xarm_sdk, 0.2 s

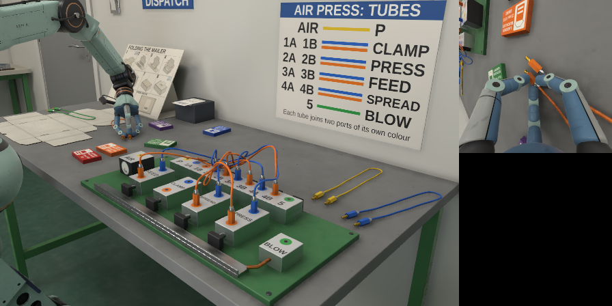R 488 -13 1, -47 -56 -68, 43 53 -73, 12, tips 0 -19 147, 11 2 145, -11 2 144. Base. Camera -435 -1025 406, 79 51 -34, 54 -84 0
arm.set_servo_cartesian([487.9, -12.6, 0.7, -133.1, -0.5, 140.0])
arm.set_gripper_position(69)
arm.move_thumb(0.0, -19.2, 146.9)
arm.move_index(10.8, 1.8, 144.6)
arm.move_middle(-11.0, 2.1, 144.2)
base.move(0.0, 0.0, 0.0)

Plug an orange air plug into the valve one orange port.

arm.set_servo_cartesian([487.6, -14.0, 8.2, -133.0, -0.4, 140.1])
arm.set_gripper_position(0)
arm.move_index(4.5, 3.7, 142.7)
arm.move_middle(-8.5, 5.9, 144.3)
base.move(0.0, -0.1, 0.0)
